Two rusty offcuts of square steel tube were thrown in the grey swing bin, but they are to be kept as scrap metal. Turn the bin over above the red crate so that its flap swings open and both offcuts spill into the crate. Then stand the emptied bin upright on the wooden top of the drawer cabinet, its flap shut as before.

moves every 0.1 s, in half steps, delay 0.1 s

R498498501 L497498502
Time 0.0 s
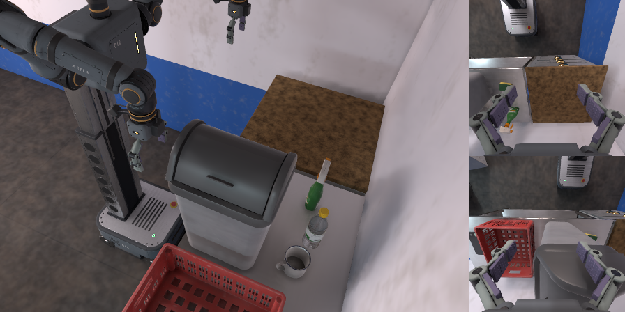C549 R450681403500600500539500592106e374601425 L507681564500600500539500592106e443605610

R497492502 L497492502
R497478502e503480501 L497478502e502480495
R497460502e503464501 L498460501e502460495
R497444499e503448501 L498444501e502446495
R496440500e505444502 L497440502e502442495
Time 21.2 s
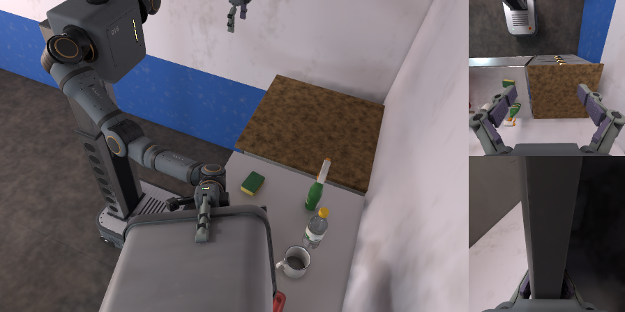C549 R491654327496464407518591464003e426687426 L508668563500600500539500592106e443593611

R506478494540496489500
R504478500539494487500
R502476503540494485500
R502476508540494485500
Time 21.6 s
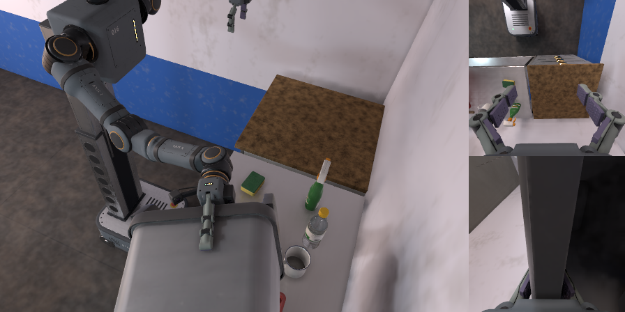C549 R493653324495493400525596492003e430679425 L508668563500600500539500592106e443593611

R502476512541492484500
R501476518543494483500
R500476525544494480500
R500472528543494478500
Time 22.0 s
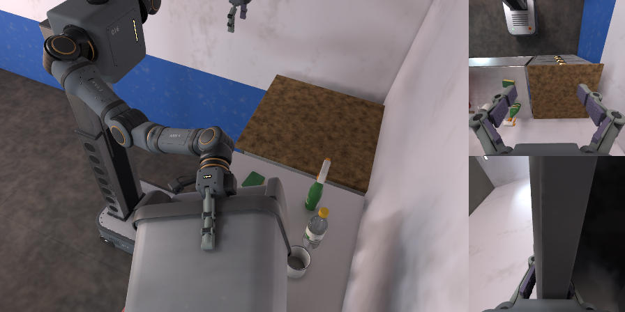C549 R494651325499516401532593515003e432674424 L508668563500600500539500592106e443593611

R500472532541496479500
R500472537542496476500
R499474539542498476500
R501474543543498474500
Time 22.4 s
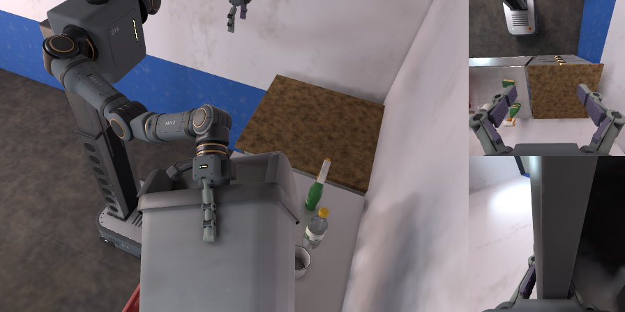C549 R495648328504541409541582539003e433665422 L508668563500600500539500592106e443593611

R502476545543500474500
R504476548544502473500
R507476553543504471500
R510478559543504471500
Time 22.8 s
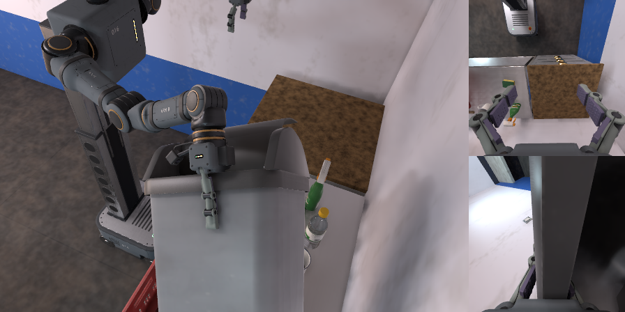C549 R496646334511561421551564557003e434656421 L508668563500600500539500592106e443593611

R512478567543506471500
R515482572546506472500
R520480581547506474500
R526480591549504473500
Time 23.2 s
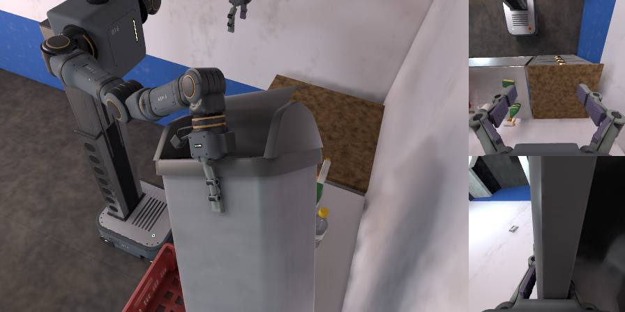C549 R498644343517576437561542567003e435647421 L508668563500600500539500592106e443593611

R530480602549502473500
R536480613549498473500
R539484623550494474500
R544488631551490476500
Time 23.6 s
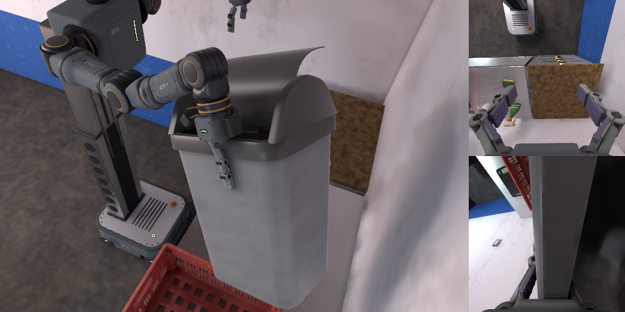C549 R504643358526586457566516573003e436641423 L508669563500600500539500592106e443593611

R548496638550486479500
R551502639547482481500
R550508642545480482500
R547512641542478485500
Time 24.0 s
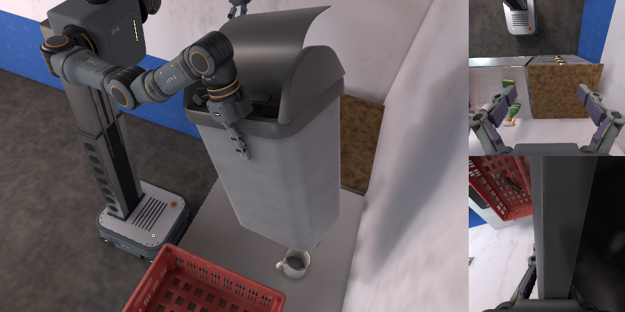C549 R514644382537591484560489579003e439642427 L508669563500600500539500592106e443593611

R544516643542478488500
R541518642541476491500
R537520642539476492500
R534524642537476493500
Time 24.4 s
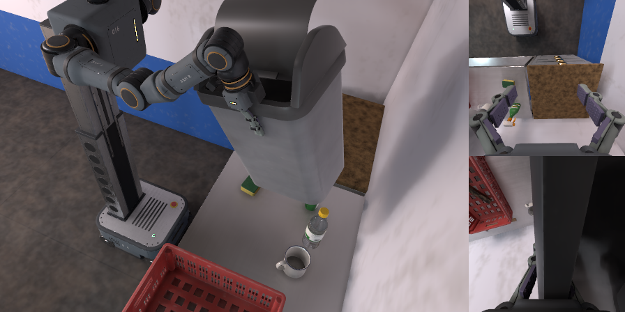C549 R521647401541591503551474582003e442646431 L508669563500600500539500592106e443593611

R528530640536476496500
R525538638536476498500
R520548633533478502500
R517560628529480507500
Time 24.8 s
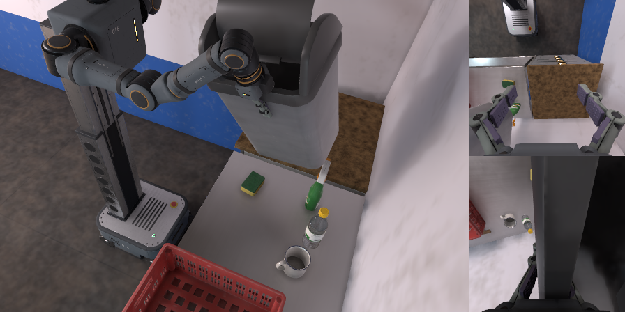C549 R528654427540588524539459583003e446654440 L508669564500600500539500592106e443593611

R511566613525484509500
R507564595521486509500
R502546565
R497522536514494501500
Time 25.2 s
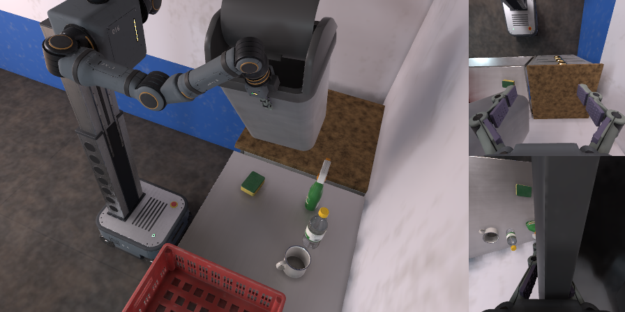C549 R531664443533588534535455582003e448659446 L508669564500600500539500592106e443593611

hold
hold
hold
R492490498517500497500
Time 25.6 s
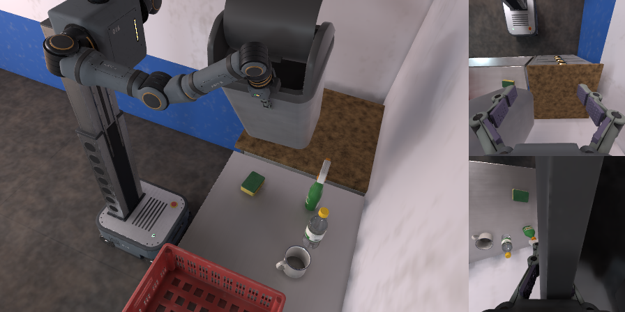C549 R532668448530588536534455583004e448661448 L508669564500600500539500592106e443593611

R491492500521500497500
R492490502524500498500
hold
hold
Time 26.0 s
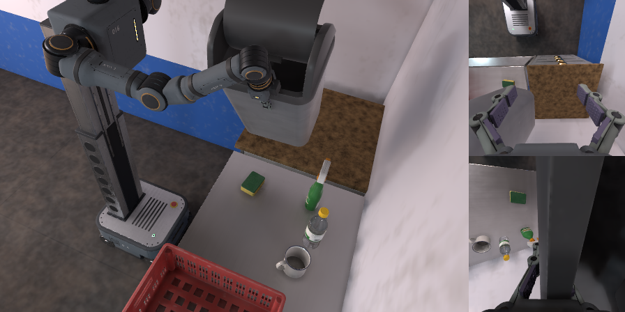C549 R532668448530586541534451580004e448661447 L508669564500600500539500592106e443593611

R491490500512500498500
R491490500
R492490502514500497500
hold
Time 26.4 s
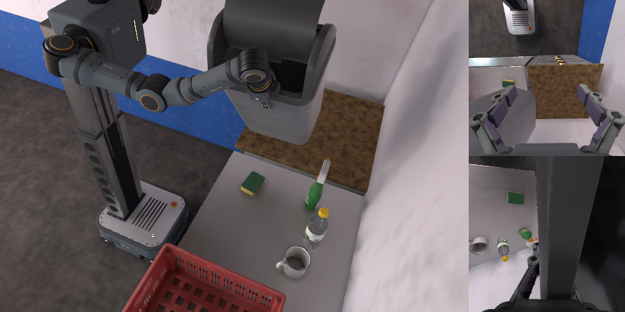C549 R532669448530585543534449579004e447662446 L508669564500600500539500592106e443593611

R493490499512500498500
hold
hold
hold
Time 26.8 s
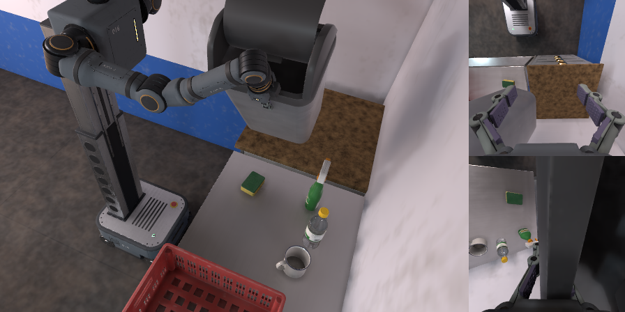C549 R532669448530585543534448578004e447661446 L508669564500600500539500592106e443593611

hold
hold
R488490500
R487488498
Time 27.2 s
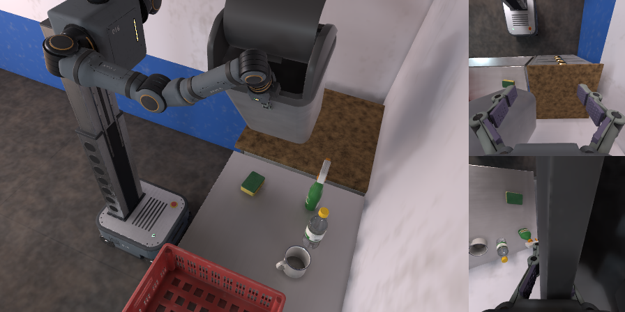C549 R532669448530585543534448578004e447661446 L508669564500600500539500592106e443593611

hold
hold
hold
hold
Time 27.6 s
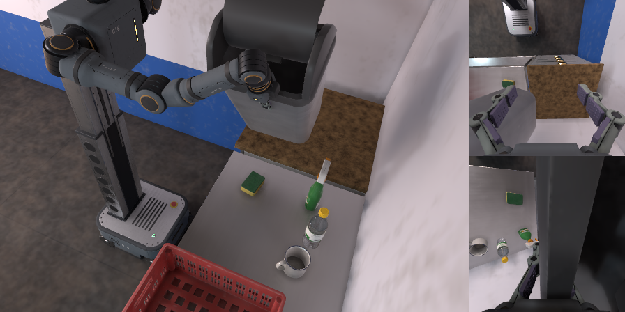C549 R532668448530585543534448578004e447662446 L508669564500600500539500592106e443593611

R492502511512498500500
R495516524
R498538540513496502500
R502552552512494505500
R504564560513494507500
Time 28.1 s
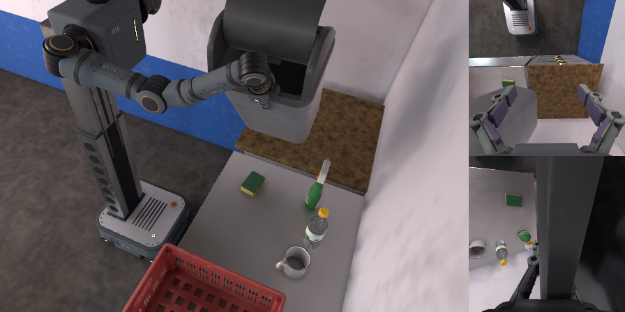C549 R532672450529585544534448578004e447664447 L508669564500600500539500592106e443593611

R504568560512494509500
R505570557510496506500
R503572554509496504500
R502572552509496504500
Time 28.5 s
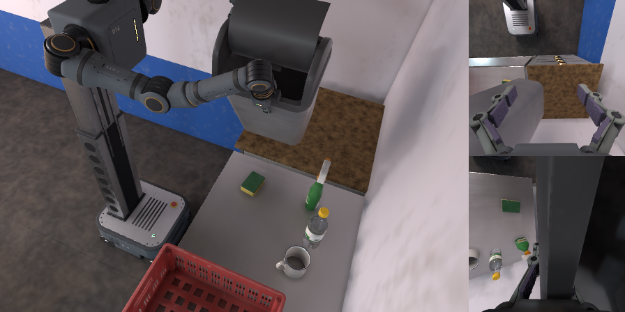C549 R534684460524586545535449579004e448669454 L508669564500600500539500592106e443593611

R499572551
R497572552509498504500
R496574550509498504500
R497576548
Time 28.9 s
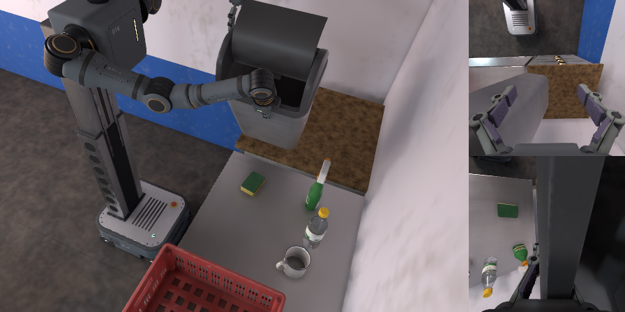C549 R536698469521587544535451580004e447675460 L508669564500600500539500592106e443593611

R498576542508498502500
R499560531
R497544520
R495524512
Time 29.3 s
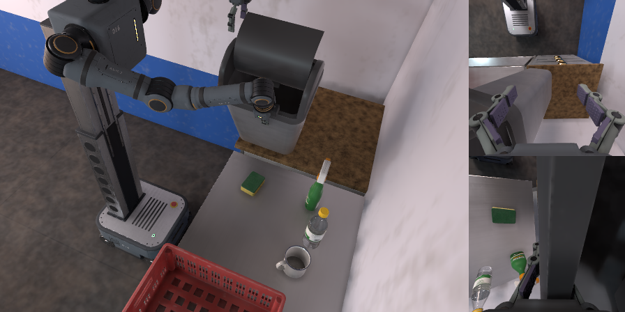C549 R537713476519589542536454581004e446678464 L508669564500600500539500592106e443592611

R493520508502500499540
R491510505502500499540
R492502502503500498540
R492502498506500499540
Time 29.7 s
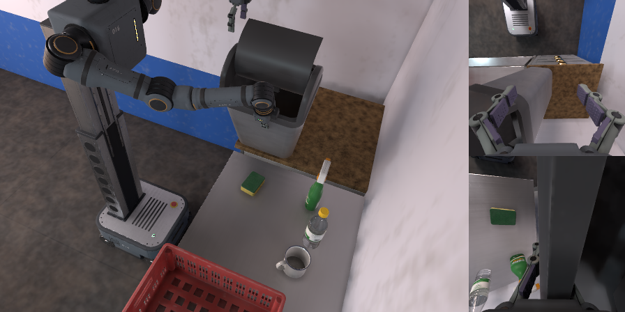C549 R538717478519589541536455582008e446678466 L508669564500600500539500592106e443592611

R495502498504500500540
R496502497503500501538
hold
hold
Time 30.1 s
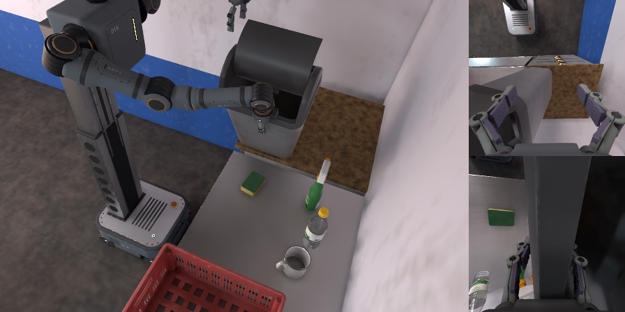C549 R537717478519588543536453581067e446679465 L508669564500600500539500592106e443592611

R496496505502500499536
R507482528510500497500
R518468552518500492500
R523460561524500489500
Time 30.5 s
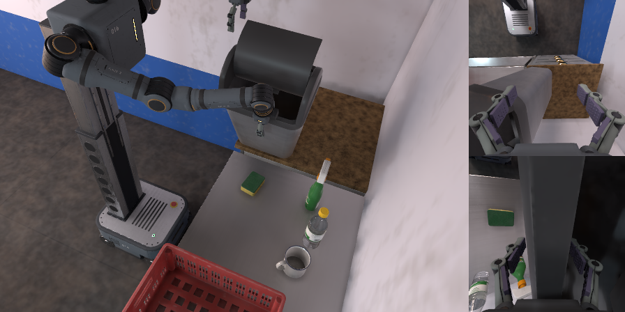C549 R537717479519588544535452580085e446678465 L508669564500600500539500592106e443593611

R520462555527500487500
R517466546529500486500
R513468539529500486500
R513470536529500486500
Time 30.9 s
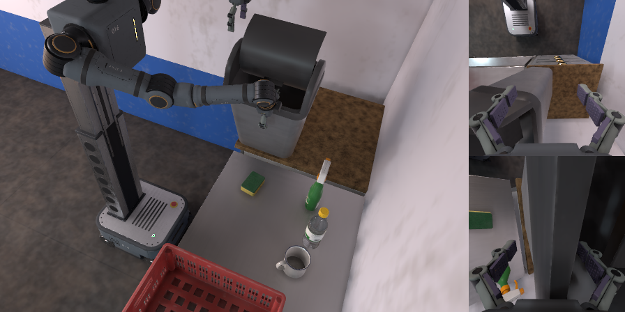C549 R542711489524579556532439572106e447676466 L508669564500600500539500592106e443592611

R513468539529500486500
R513470536529500486500
R512470537531500485500
R511476535532500487500
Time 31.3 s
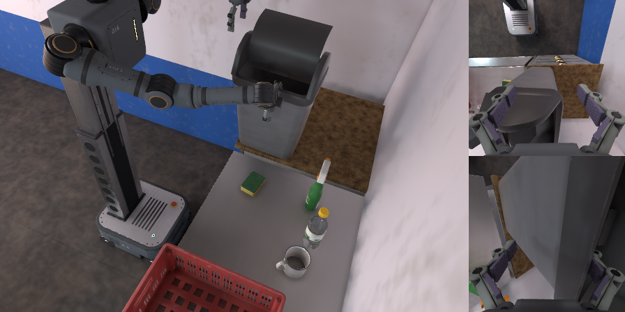C549 R545707496530567568527426562106e447677466 L508669564500600500539500592106e443592610

R511482535532502487500
R511488535530502488500
R509492532527500487500
R497488504519500489500
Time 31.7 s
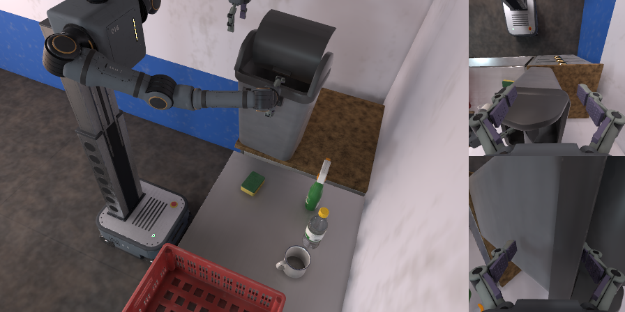C549 R548704502534553578522415548106e446677466 L508669564500600500539500592106e443592610

R481480467
R463474427
R455472404
R462480388496506497500
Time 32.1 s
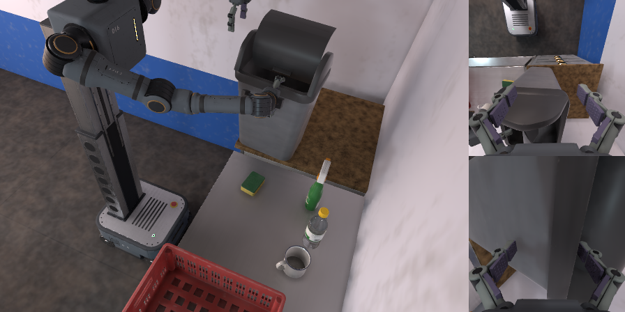C549 R546701497537544582518410541106e443684463 L508669564500600500539500592106e443592611

R475492383494512497500
R487500379490516494500
R492506383488516495500
R494504396490516494500
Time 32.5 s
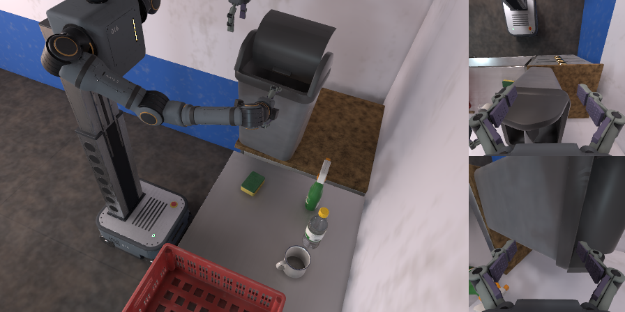C549 R542699481542546578518411542106e441687457 L507668564500600500539500592106e443592611

R495502413491514496500
R494500444
R495498471496504497500
hold
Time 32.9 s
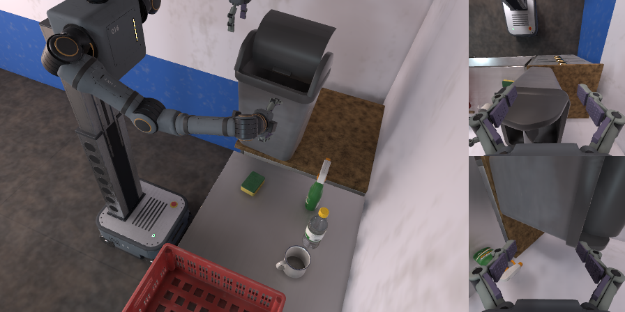C549 R542700465549549572520413546106e438689450 L508669564500600500539500592106e443593611

hold
hold
R496498500
L499496498499500498460
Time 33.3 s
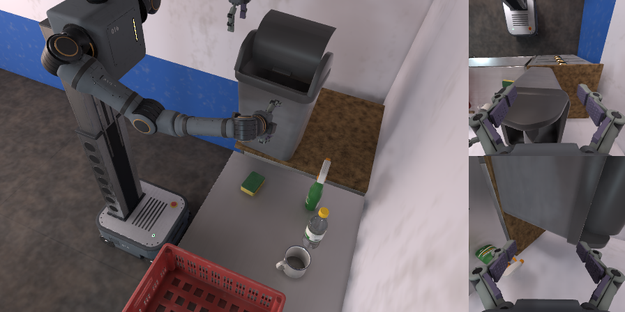C549 R542700464550549571519413546106e438689450 L508669564500600500539500592106e443593611

L511482499494500494460
L527466499490498487460
L547446499485498481500
L563434497479496475460
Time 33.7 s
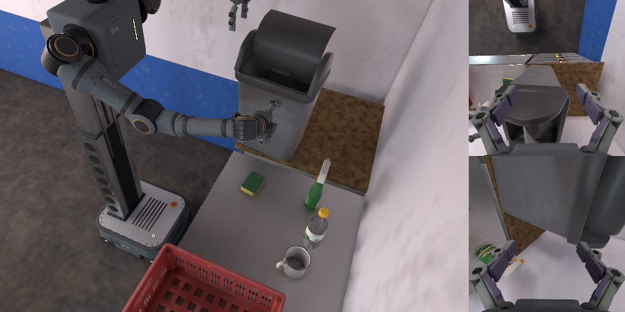C549 R542700464550549571519413546106e438689450 L511666564504600497539502592094e442593612

L571426496475496473460
L574424497472496470460
L579426497472496470460
L579430494471496468460
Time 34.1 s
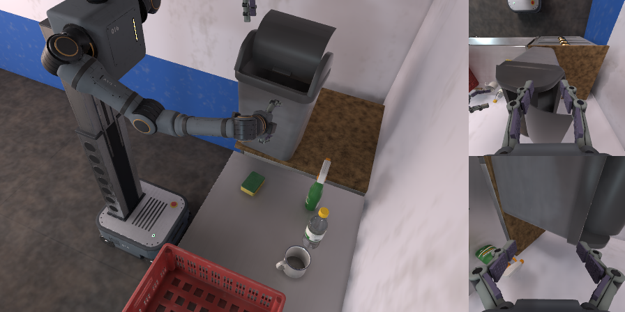C549 R542700464550549571519413546106e438689450 L521656563517597485538508592044e441594614

L582438491471496468471
L584450487468496468500
L581474484469498469500
L572502485473498472500
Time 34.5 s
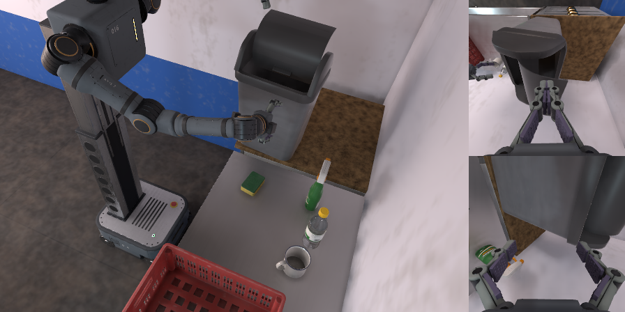C549 R542700464550549571519413546106e438689450 L535645562533589469538517591000e442596615

L546542488482498480500
L522574490
L502596492495500496500
L493602492
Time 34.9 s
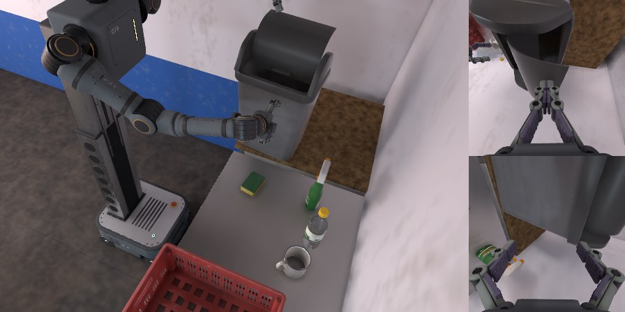C549 R542700464550549571519413546106e438689450 L545649560544580459540523589000e447603620

L490592494
L490578494
L491560496
L491546496
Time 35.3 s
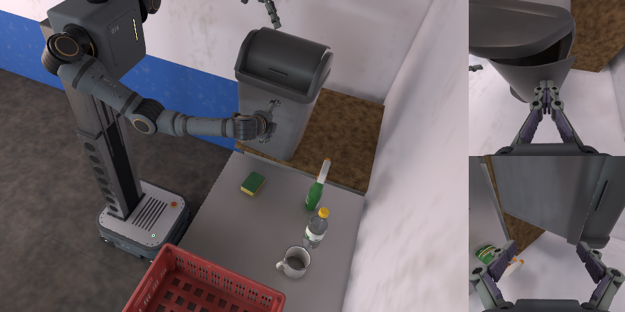C549 R542700464550549571519413546106e438689450 L546665560544579458540524588000e451616627

L492532498
L493522499
hold
L492502502
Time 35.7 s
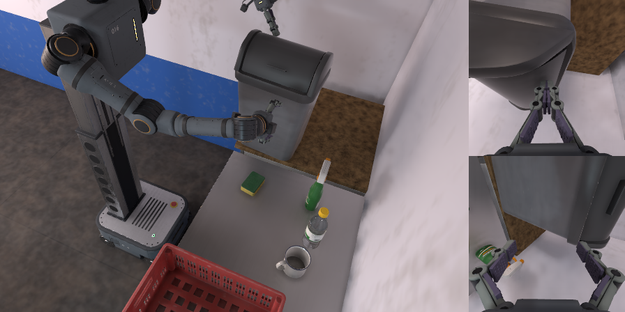C549 R542700464550549571519413546106e438689450 L545672559544579458540524588000e453622629

L489484509
L486462517
L483432530
L478410542500500500540
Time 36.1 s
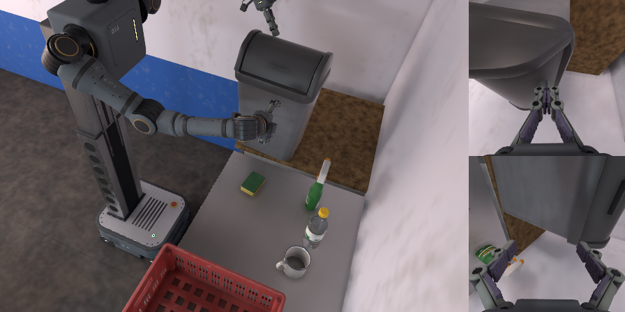C549 R542700464550549571519413546106e438689450 L545671560544579458540524588000e452624630

L475396549500500500540
L475394549500500500540
L476406543500500500540
L480422534500500500540
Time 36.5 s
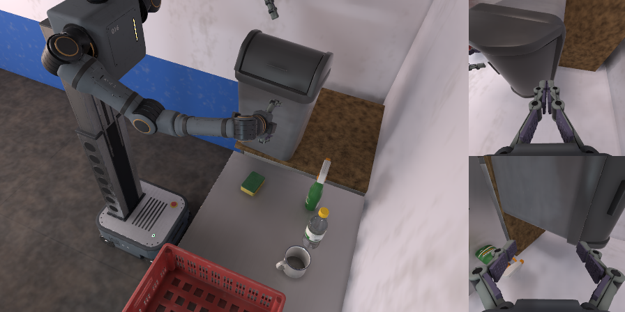C549 R542700464550549572519413546106e438689450 L542653568544579458540524588010e447624633

L485450522500500500540
L491474512502500499540
L493492504500500500540
L496498500500500500540
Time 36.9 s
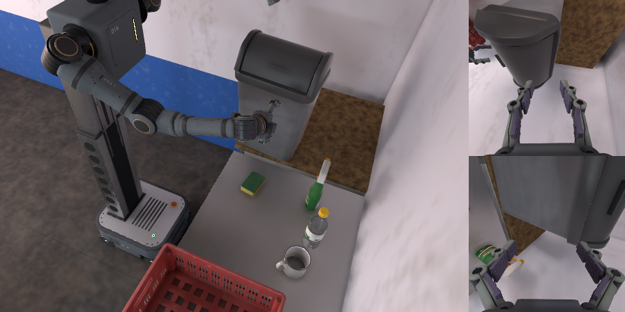C549 R542700464550549571519413546106e438689450 L540645572545579458540524588058e445622633

L495498498500500500534
hold
hold
L493498499
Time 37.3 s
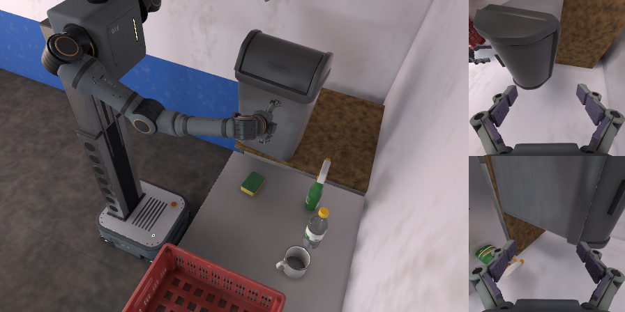C549 R542700464550549571519413546106e438689450 L540645572544579459540524589106e445622633

hold
hold
hold
hold
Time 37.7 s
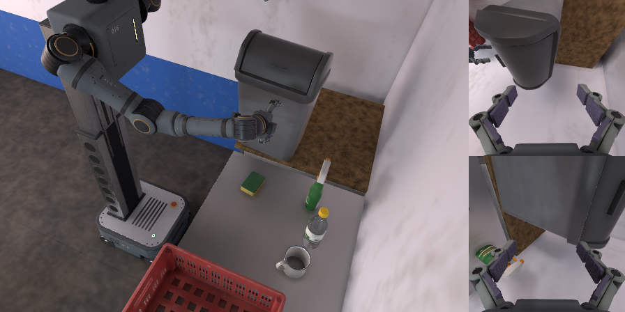C549 R542700464550549571519413546106e438689450 L540645572545579459540524589106e445622633

hold
hold
hold
hold
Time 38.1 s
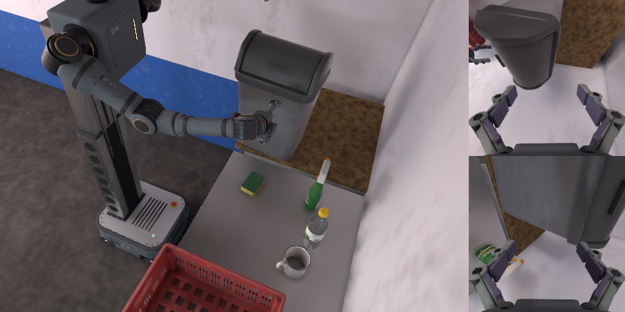C549 R542700464550549571519413546106e438689450 L540645572544579459540524589106e445622633

hold
hold
hold
hold
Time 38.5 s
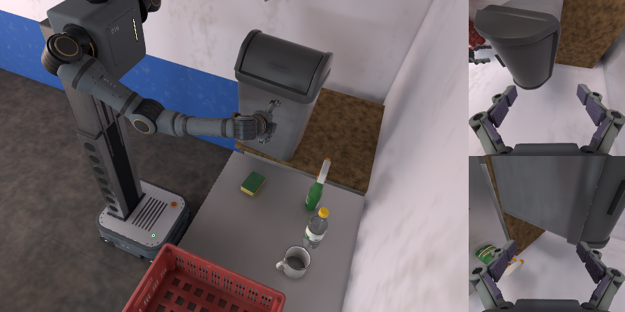C549 R542700464550549571519413546106e438689450 L540645572545579459540524589106e445622633

done
